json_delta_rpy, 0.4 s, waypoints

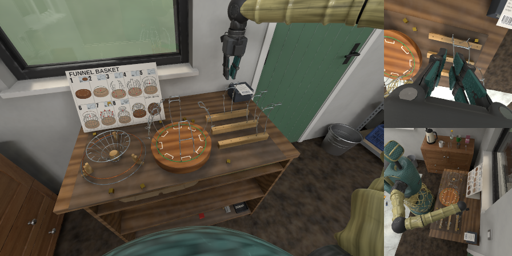R 781 -286 1126, -2 1 -100, 1 -100 -1, 17. Base. Head -9 44. Camera 131 -14 1459, 71 -11 -70, -16 -99 0

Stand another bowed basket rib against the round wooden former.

{"arm": {"position": {"x": 15.4, "y": -54.6, "z": -2.2}, "rotation": {"roll": -0.5, "pitch": 0.2, "yaw": -6.6}}, "base": {"forward": -0.1, "left": 0.0, "turn_left": 0.0}}
